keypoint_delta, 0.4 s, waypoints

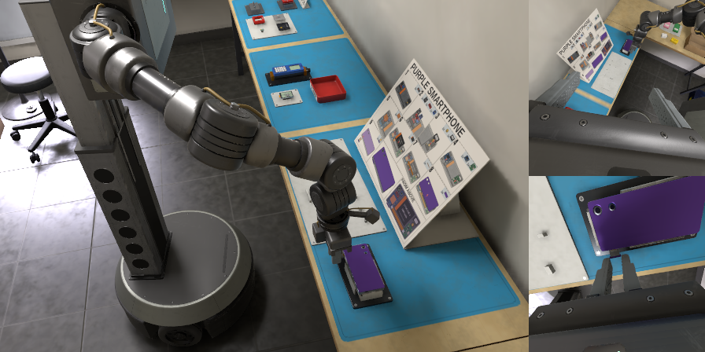R 99 925 688, 5 100 1, 20 0 -98, 17. L -48 355 1233, 37 66 -65, -89 6 -44, 110. Base. Camera 958, -5 69 72, 100 7 0

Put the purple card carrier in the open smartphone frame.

R511500502501499495499499504 L500500500
